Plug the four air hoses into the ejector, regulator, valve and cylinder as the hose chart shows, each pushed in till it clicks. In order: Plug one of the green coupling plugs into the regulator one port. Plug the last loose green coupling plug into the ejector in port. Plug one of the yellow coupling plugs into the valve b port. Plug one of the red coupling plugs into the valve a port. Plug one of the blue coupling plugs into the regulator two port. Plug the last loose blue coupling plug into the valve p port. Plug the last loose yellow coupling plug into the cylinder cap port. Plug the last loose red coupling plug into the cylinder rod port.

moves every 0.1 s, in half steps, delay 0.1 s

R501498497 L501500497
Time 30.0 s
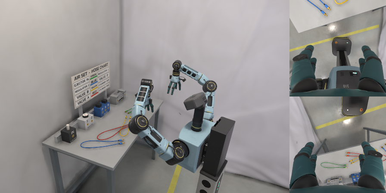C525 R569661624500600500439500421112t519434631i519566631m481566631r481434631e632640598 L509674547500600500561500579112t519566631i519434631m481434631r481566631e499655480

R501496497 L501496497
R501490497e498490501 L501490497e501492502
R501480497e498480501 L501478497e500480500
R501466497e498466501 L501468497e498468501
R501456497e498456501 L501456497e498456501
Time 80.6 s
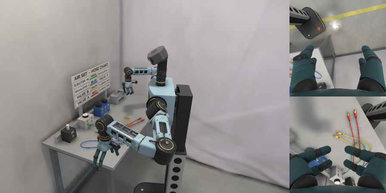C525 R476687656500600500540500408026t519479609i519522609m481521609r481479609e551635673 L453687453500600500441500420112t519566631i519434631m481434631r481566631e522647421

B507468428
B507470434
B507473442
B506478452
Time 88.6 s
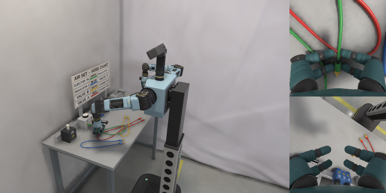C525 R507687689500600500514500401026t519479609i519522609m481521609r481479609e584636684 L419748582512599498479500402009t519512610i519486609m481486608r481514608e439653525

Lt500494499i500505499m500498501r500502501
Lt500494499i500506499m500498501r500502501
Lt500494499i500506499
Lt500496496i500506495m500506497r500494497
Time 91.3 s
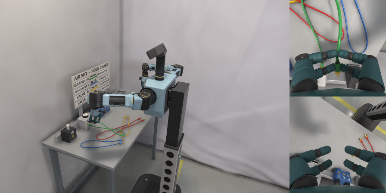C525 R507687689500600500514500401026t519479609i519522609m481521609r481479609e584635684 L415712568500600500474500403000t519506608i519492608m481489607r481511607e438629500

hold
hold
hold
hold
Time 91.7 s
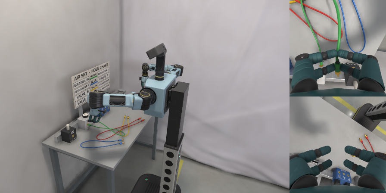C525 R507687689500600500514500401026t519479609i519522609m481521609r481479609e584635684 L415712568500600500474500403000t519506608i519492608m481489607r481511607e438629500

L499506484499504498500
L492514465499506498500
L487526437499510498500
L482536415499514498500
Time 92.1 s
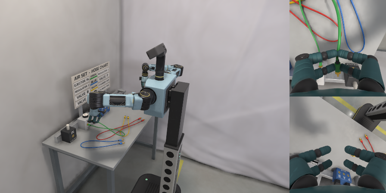C525 R507687689500600500514500401026t519479609i519522609m481521609r481479609e584635684 L415712566500600500473500404000t519506608i519492608m481489607r481511607e438629499

L480544403499516496500
L475552403499518496500
L467558416499516496500
L459562436499514496500
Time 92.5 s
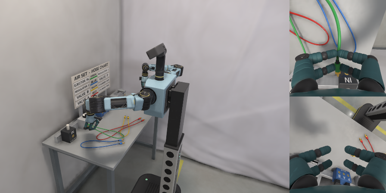C525 R507687688500600500514500401026t519479609i519522609m481521609r481479609e584635684 L410721550502600499463500407000t519506608i519492608m481489607r481511607e442634488

L454564465
L450564490497506499500
L448558509
L449550518499502498500
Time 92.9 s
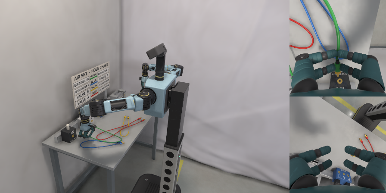C525 R507687688500600500514500401026t519479609i519522609m481521609r481479609e584635684 L402732544505600498458500409000t519506608i519492608m481489607r481511607e440640493

L452536521499500498500
L454526520
L462514517500500500500
L471508514500500500500
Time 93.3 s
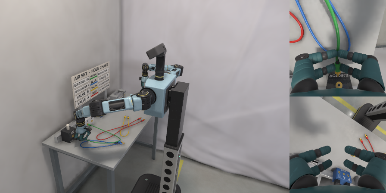C525 R507687689500600500514500401026t519479609i519522609m481521609r481479609e584635684 L395738546506600498458501409000t519506608i519492608m481489607r481511607e438644500

L482504508
hold
hold
L502498499500500500500
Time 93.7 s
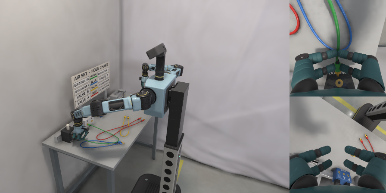C525 R507687689500600500514500401026t519479609i519522609m481521609r481479609e584635684 L391739548507600497458501409000t519506608i519492608m481489607r481511607e438647506

hold
hold
hold
hold
hold
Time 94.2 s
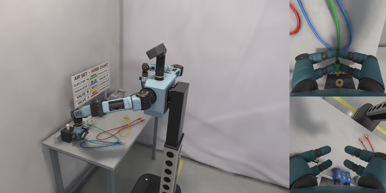C525 R507687689500600500514500401026t519479609i519522609m481521609r481479609e584635684 L391739549507600497458501409000t519506608i519492608m481489607r481511607e438647506

L491498499500502500500
L481498500
L475498502
L476500504498502501500
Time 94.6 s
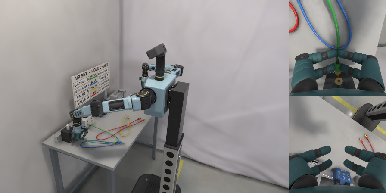C525 R507687688500600500514500401026t519479609i519522609m481521609r481479609e584635684 L388739549507600497457501410000t519506608i519492608m481489607r481511607e437648509

L479500505
L481498506501502502500
L483498506
L487498505
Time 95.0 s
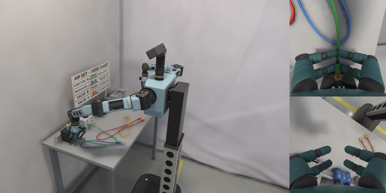C525 R507687689500600500514500401026t519479609i519522609m481521609r481479609e584635684 L384739550507600497457500410000t519506608i519492608m481489607r481511607e438650513

L492498503
hold
hold
hold
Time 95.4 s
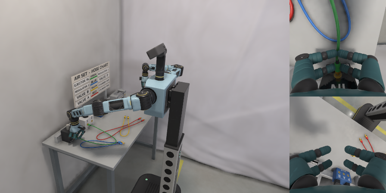C525 R507687688500600500514500401026t519479609i519522609m481521609r481479609e584635684 L383739550507600497456500410000t519506608i519492608m481489607r481511607e438651515

L491500503
L487500505
L485498505
L483498506
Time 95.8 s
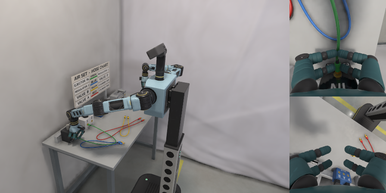C525 R508687688500600500514500401026t519479609i519522609m481521609r481479609e584635684 L382739551507600497456500410000t519506608i519492608m481489607r481511607e438651516

L483500506
hold
L488498502
L490498501
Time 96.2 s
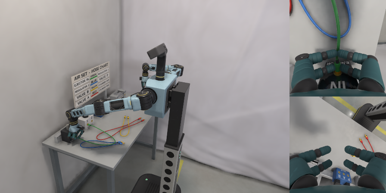C525 R508686688500600500514500401026t519479609i519522609m481521609r481479609e583635684 L381739551506600497456500410000t519506608i519492608m481489607r481511607e438653520

hold
hold
hold
L494498500
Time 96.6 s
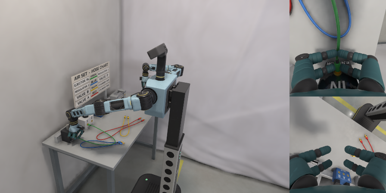C525 R508686688500600500514500401026t519479609i519522609m481521609r481479609e583635684 L381739551506600497456500410000t519506608i519492608m481489607r481511607e438653520

L499500498
L503500497
L505498496
L505498496
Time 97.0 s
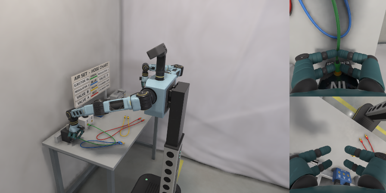C525 R507687689500600500514500401026t519479609i519522609m481521609r481479609e583635684 L382739551506600497456500410000t519506608i519492608m481489607r481511607e438652517

hold
hold
hold
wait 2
L503500497t500489489i500517482m500518484r500483484
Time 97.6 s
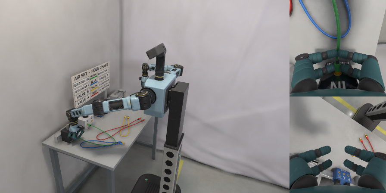C525 R507687689500600500514500401026t519479609i519522609m481521609r481479609e584635684 L382739551507600497457500410000t519506608i519492608m481489607r481511607e438651517

L501500497501500502500t500499496i500507492m500509493r500492493
L501498497t500511500i500493499m500496500r500505500
L501494497501500504500t500514502i500487501m500491502r500510502
L503480497t500515502i500486501m500489502r500510502
L506462494501500504500t500508502i500490502r500508502
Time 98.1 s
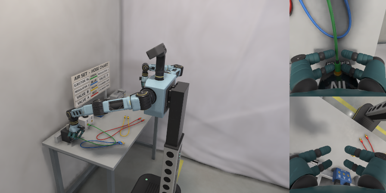C525 R507687689500600500514500401026t519479609i519522609m481521609r481479609e584635684 L382738551505600497457500410020t519519609i519482608m481482608r481518608e438650515

L520444489i500496501m500496501r500503501
L538432481501500504500t500499500e496438427
L564426472i500501500m500501500e507430404
L585424464503500501500e516430393
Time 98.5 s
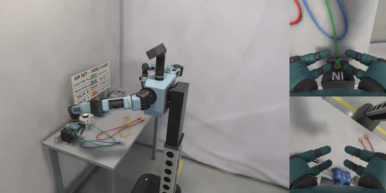C525 R507687689500600500514500401026t519479609i519522609m481521609r481479609e584635684 L385730550503600498457499410027t519522609i519478609m481478609r481522609e437644508

L595420461503500501500e529440393
L593416462e538444400
L580418468502500499500
L565428474502500499500
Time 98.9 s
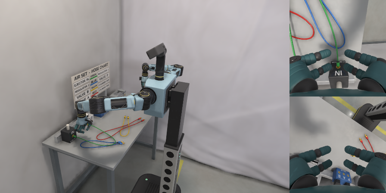C525 R507687688500600500514500401026t519479609i519522609m481521609r481479609e584636684 L401714543500600499457499410026t519521609i519479609m481479609r481521609e443631486

L547444482
L532462487502500499500
L518478492
L507490496500500500500
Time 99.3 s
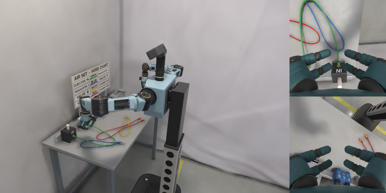C525 R507687688500600500514500401026t519479609i519522609m481521609r481479609e584636684 L407707541499600500457500410026t519521609i519479609m481479609r481521609e446629480

hold
hold
hold
hold
hold
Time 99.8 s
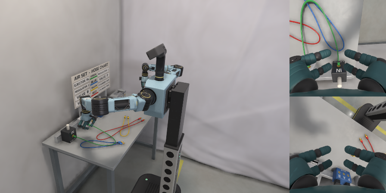C525 R507687688500600500514500401026t519479609i519522609m481521609r481479609e584636684 L408707541500600500456500410026t519521609i519479609m481479609r481521609e447628479

hold
L504500499
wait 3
L502498499
B501494497
B502482493
B504470488
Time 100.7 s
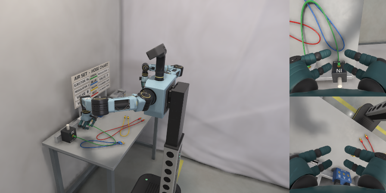C525 R508686689500600500513500401026t519479609i519522609m481521609r481479609e584636685 L408707541500600500456500410026t519521609i519479609m481479609r481521609e447628480

B505460483
B506451479
B506444476
B507442475
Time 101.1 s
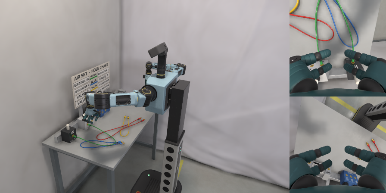C525 R518687707500600500509500400026t519479609i519522609m481521609r481479609e594636699 L411707564500600500452500412026t519521609i519479609m481479609r481521609e447628501

B507442475
B506445477
L501500496 B506450479
B505459482
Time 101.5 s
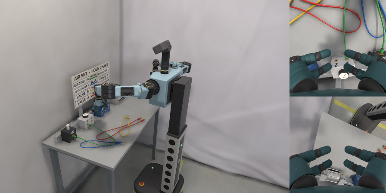C525 R538687735500600500501500400026t519479609i519522609m481521609r481479609e615636722 L420706602500600500445500416026t519521609i519479609m481479609r481521609e451628538

B504469486
B502480492
hold
hold
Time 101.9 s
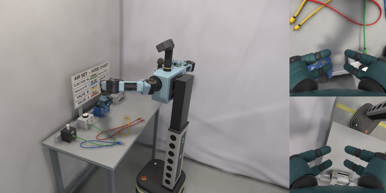C525 R547687747500600500497500400026t519479609i519522609m481521609r481479609e622636730 L425706618500600500442499418026t519521609i519479609m481479609r481521609e453628550

hold
hold
hold
hold
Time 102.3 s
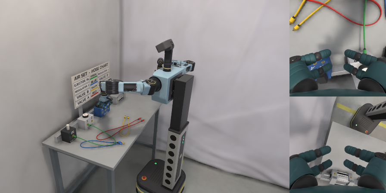C525 R546686745500600500497500400026t519479609i519522609m481521609r481479609e621636729 L424707616500600500442500418026t519521609i519479609m481479609r481521609e453628550

hold
hold
hold
L516510505500516500500
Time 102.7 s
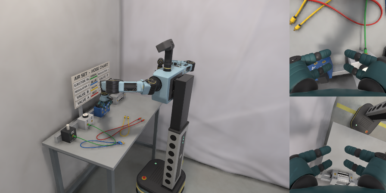C525 R547687746500600500497500400026t519479609i519522609m481521609r481479609e621636729 L424706617500600500442500418026t519521609i519479609m481479609r481521609e453628550

L537522517500536500500
L573542534500566500500
L599556548500592500500
L617568557500606500500
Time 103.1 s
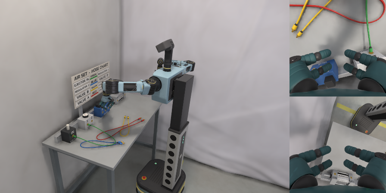C525 R547687746500600500497500400026t519479609i519522609m481521609r481479609e621636729 L431711621500600500424499435026t519521609i519479609m481479609r481521609e451630553

L621572558502604499500e480520570
L614572554501588497500
L600568546501568497500
L585562538502544499500
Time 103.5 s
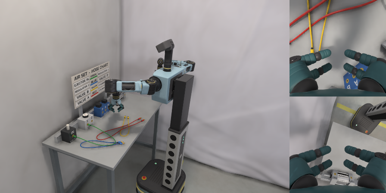C525 R547687746500600500497500400026t519479609i519522609m481521609r481479609e621636729 L448722630499600499402499481026t519521609i519479609m481479609r481521609e449632561

L570556531502526499500
L552544522502514499500
L537532515502508499500
L522518507
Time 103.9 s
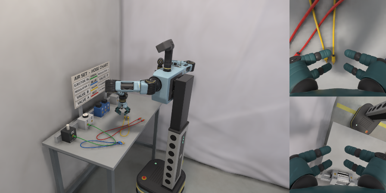C525 R547687746500600500497500400026t519479609i519522609m481521609r481479609e621636729 L461732636500600499400500502026t519521609i519479609m481479609r481521609e447637572

hold
L504502499
hold
hold
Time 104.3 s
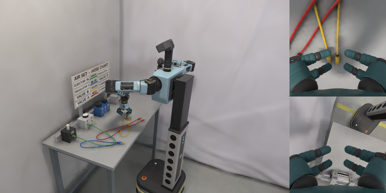C525 R547687746500600500497500400026t519479609i519522609m481521609r481479609e621636729 L463734637500600500400500503026t519521609i519479609m481479609r481521609e447639574

L500512506
L498526513
L497542522
L498550526
L499552522e505530540
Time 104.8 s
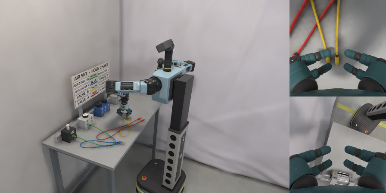C525 R547687746500600500497500400026t519479609i519522609m481521609r481479609e621636729 L463739640500600500400500503026t519521609i519479609m481479609r481521609e447642579

L500548513e505524534
L498534505500498500500e504516518
L494518500
L493506498
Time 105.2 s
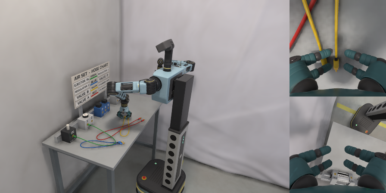C525 R547687747500600500497500400026t519479609i519522609m481521609r481479609e621636729 L463746642500600499400500503026t519521609i519479609m481479609r481521609e448645583

L493502498503498501500
L495510498
L497518499
L499518498
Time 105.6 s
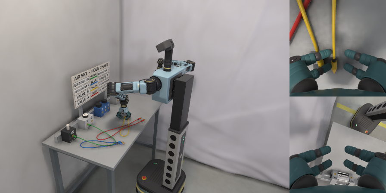C525 R547687746500600500497500400026t519479609i519522609m481521609r481479609e621636729 L462748642500600500400500502026t519521609i519479609m481479609r481521609e448647583

hold
hold
hold
Lt500501501i500499501m500499502
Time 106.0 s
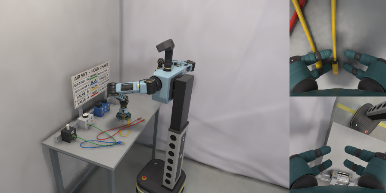C525 R547687746500600500497500400026t519479609i519522609m481521609r481479609e621636729 L461749643500600501400500501025t519521609i519480609m481480608r481521609e448647583

Lt500496501i500504501m500504502r500495501
L501508497m500504501r500495500
L503510497t500495500m500504501
L503512497t500495500i500504500m500505500r500495500
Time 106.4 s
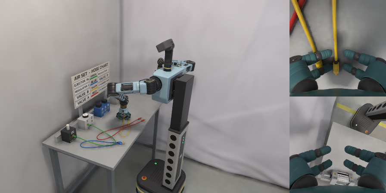C525 R547687746500600500497500400026t519479609i519522609m481521609r481479609e621636729 L461749643500600501400500501018t519517608i519483608m481483609r481517609e448647583

L502514495t500496501i500504501r500496501
Lt500496501i500504501m500504501r500496501
Lt500496501i500504501m500499501r500501501
Lt500496501i500504501
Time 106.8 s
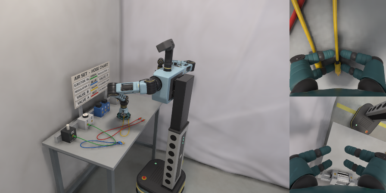C525 R547687746500600500497500400026t519479609i519522609m481521609r481479609e621636729 L461749643500600501400500501009t519512608i519487608m481487608r481514608e448647583

Lt500496501i500504501
Lt500496502
Lt500498502i500499502
Lt500496497i500508495m500509495r500491495
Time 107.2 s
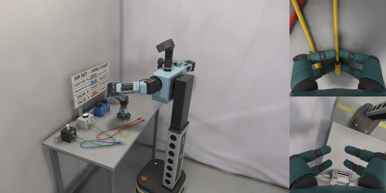C525 R547687746500600500497500400026t519479609i519522609m481521609r481479609e621636730 L461749643500600500400500501002t519508608i519490608m481486608r481514608e448647583

Lt500491492i500516487m500517487r500483487
Lt500487488i500521480m500521481r500479481
Li500520482m500519483r500480483
hold
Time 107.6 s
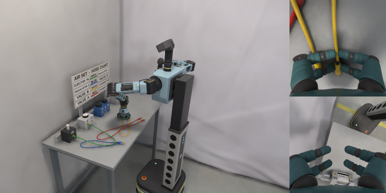C525 R547687746500600500497500400026t519479609i519522609m481521609r481479609e621636729 L461749643500600500400500501001t519507607i519490606m481489606r481512606e448648583

hold
L502496495
L501480496
L501454496499498498500r500481483
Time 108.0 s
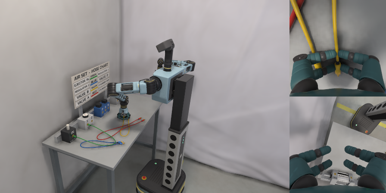C525 R547687746500600500497500400026t519479609i519522609m481521609r481479609e621636729 L461749643500600500400500501001t519507607i519490607m481489606r481512607e448647583

L500428500500494500500
L497410510500480500500
L494404519500464500500e496450493
L491408524499454498500
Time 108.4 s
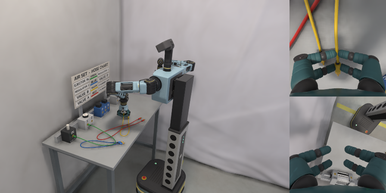C525 R547687746500600500497500400026t519479609i519522609m481521609r481479609e622636729 L461739643500600500400500498000t519507607i519491607m481489607r481512607e447643580

L490420527499452498500m500519483
L493440522499462498500
L494458515500472500500
L498476505
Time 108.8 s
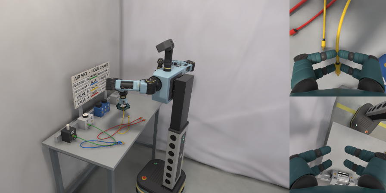C525 R547687747500600500497500400026t519479609i519522609m481521609r481479609e621636729 L460726647500600500404500472000t519507607i519491607m481489607r481512607e447636580

hold
hold
hold
hold
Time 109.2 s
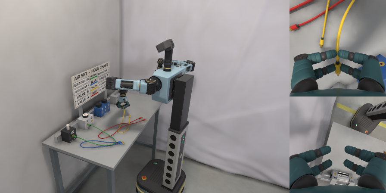C525 R547687746500600500497500400026t519479609i519522609m481521609r481479609e621636729 L459723648500600500406500466000t519507607i519491607m481489607r481512607e447635580

L498500507500484500500
L495502516500466500500
L491502529500440500500
L486506539500422500500
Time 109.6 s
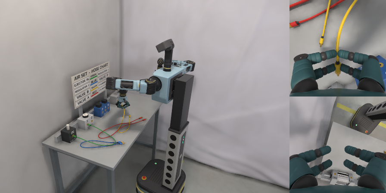C525 R547687746500600500497500400026t519479609i519522609m481521609r481479609e621636729 L459723650500600500409500459000t519507607i519491607m481489607r481512607e447635581

L476514548500410500500
L469526553500408500500
L459542548500426500500i500519482
L450554538501448502500
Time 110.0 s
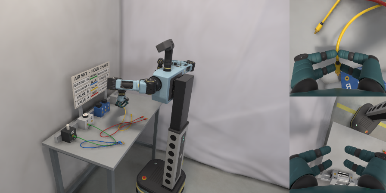C525 R547687746500600500497500400026t519479609i519522609m481521609r481479609e621636729 L455725657501600499438500421000t519507607i519491607m481489607r481512607e448639588

L445560530503472501500
L443558524503486501500
L445546519503494501500
L449532518
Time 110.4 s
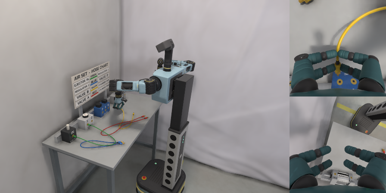C525 R547687746500600500497500400026t519479609i519522609m481521609r481479609e622636729 L445736664501600499459500409000t518507607i519492607m481489607r481512607e451647597

L456520515
L464512512
L477506506
L488500502501500502500
